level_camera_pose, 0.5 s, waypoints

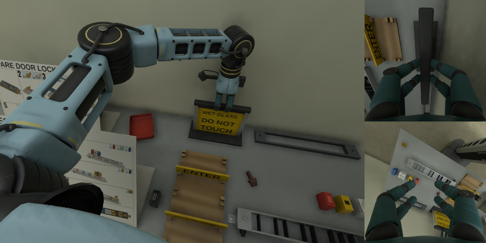R 417 253 23, 0 100 0, -96 0 -28, 35, tips 19 -26 131, 19 26 131, -19 26 131, -19 -26 131. L 140 429 428, 1 100 -1, 20 1 98, 13, tips 19 15 130, 19 -14 130, -19 -15 131, -19 15 131. Base. Head 29 50. Camera 601, 0 77 64, 100 0 0
R604563256500600500404500472035t500500500i500500500m500500500r500500500 L535607357501600499520501598013t500500500i500500500m500500500r500500500 B500500500 E500500

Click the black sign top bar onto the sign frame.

R604563256500600500404500471036t500499500m500501499r500499500 L535609357501600499521501598000t500476487i500537475m500538475r500462475 B500499500
